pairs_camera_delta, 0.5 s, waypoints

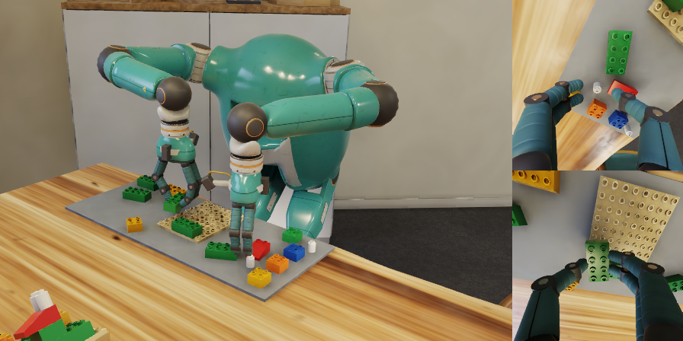R -177 59 1187, -3 93 36, 92 17 -36, 26, tips 0 -21 145, 12 22 147, -12 22 147. L -20 134 1020, -2 93 36, 15 -35 92, 40, tips 0 29 145, 12 -29 146, -12 -29 146. Base. Camera 552, 3 -93 -36

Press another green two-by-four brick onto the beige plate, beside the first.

R: position x=+73 y=+25 z=-18 rotation rx=-0.7 ry=+13.5 rz=+5.0 grip=-15 thumb thumb_x=+0 thumb_y=+15 thumb_z=-5 index index_x=+0 index_y=-12 index_z=-3 middle middle_x=+0 middle_y=-13 middle_z=-4 | L: position x=+0 y=+0 z=+0 grip=+1 thumb thumb_x=+0 thumb_y=+0 thumb_z=+0 index index_x=+0 index_y=+0 index_z=+0 middle middle_x=+0 middle_y=+0 middle_z=+0
